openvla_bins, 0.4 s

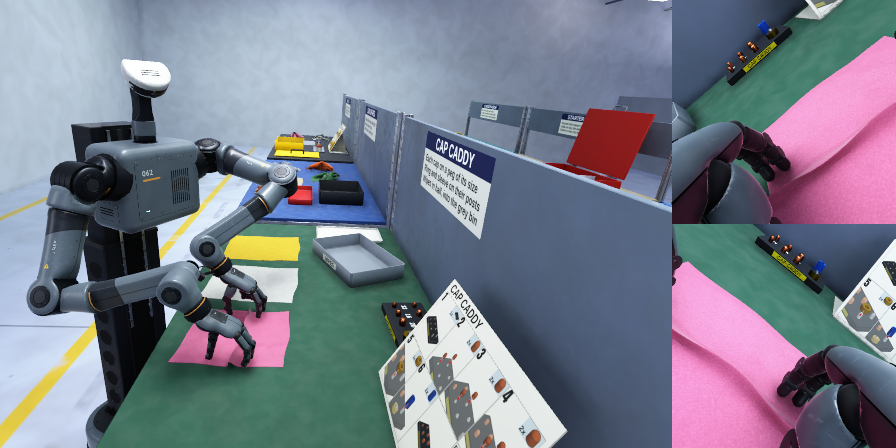R -267 323 991, -4 94 34, 100 2 7, 75, tips 16 -2 125, 27 88 125, 6 90 125, -16 88 121. L -273 259 1176, -5 94 33, -100 -2 -8, 68, tips 16 -7 123, 28 -91 125, 6 -93 124, -13 -40 66. Base. Camera 665, 6 -94 -33

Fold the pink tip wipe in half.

128 128 128 128 128 128 157 129 131 129 128 122 128 128 125 128 128 123 128 128 128 128 128 128 128 141 128 121 128 128 130 128 128 127 128 128 128 126 128 128 128
